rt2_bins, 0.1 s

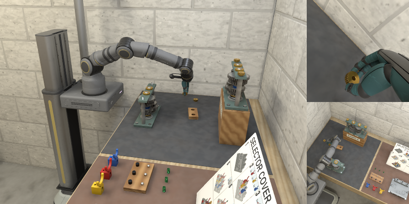R 578 81 921, 1 0 -100, 5 100 0, 20, tips 13 22 104, 20 56 106, 5 54 105. Base. Camera 681 -1293 1478, -19 89 -41, 98 21 0

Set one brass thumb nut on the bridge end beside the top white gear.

0 121 126 132 127 127 143 238 127 127 129 128 128 128 128 128 128 128 128 128
